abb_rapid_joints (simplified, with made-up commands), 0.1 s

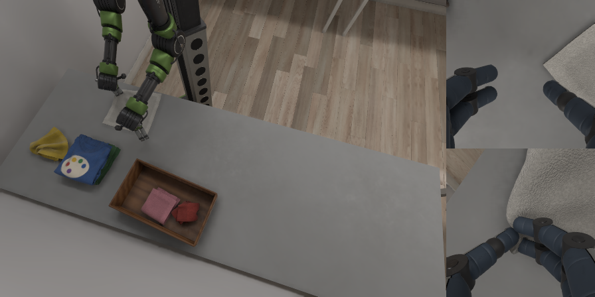R joints -51 8 58 -33 -106 -40, 327 -39 837, 1 -21 -98, -6 98 -21, 0, tips 0 -10 145, 12 2 145, -12 2 145. L joints 32 -17 96 32 -98 55, 305 295 887, 5 5 -100, -3 -100 -5, 44, tips 0 31 146, 12 -30 146, -12 -30 146. Torso joints 843. Base. Camera 179 865 1835, -18 -29 -94, -86 51 1
T_ROB_R: MoveAbsJ [-51.0,7.6,57.8,-33.4,-105.9,-39.8], v10, fine, tool0;
T_ROB_R: g_MoveTo 0.0;
T_ROB_R: Set_thumb [0.0,-9.8,144.6];
T_ROB_R: Set_index [11.5,1.9,145.1];
T_ROB_R: Set_middle [-11.5,2.1,144.8];
T_ROB_L: MoveAbsJ [31.9,-17.5,96.5,32.0,-98.3,54.5], v10, fine, tool0;
T_ROB_L: g_MoveTo 44.1;
T_ROB_L: Set_thumb [0.0,30.9,145.6];
T_ROB_L: Set_index [11.5,-30.2,146.4];
T_ROB_L: Set_middle [-11.5,-30.3,146.2];
Set_torso [843.0];
Set_base [0.0,0.0,0.0];

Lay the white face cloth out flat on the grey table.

T_ROB_R: MoveAbsJ [-51.0,8.1,55.9,-33.2,-104.8,-39.0], v80, fine, tool0;
T_ROB_R: Set_thumb [0.0,14.6,130.7];
T_ROB_R: Set_index [11.5,-15.2,135.9];
T_ROB_R: Set_middle [-11.5,-14.9,135.4];
T_ROB_L: g_MoveTo 43.6;
T_ROB_L: Set_thumb [0.0,30.4,144.8];
T_ROB_L: Set_index [11.5,-29.9,146.3];
T_ROB_L: Set_middle [-11.5,-30.6,146.1];
Set_base [0.1,-0.1,0.0];
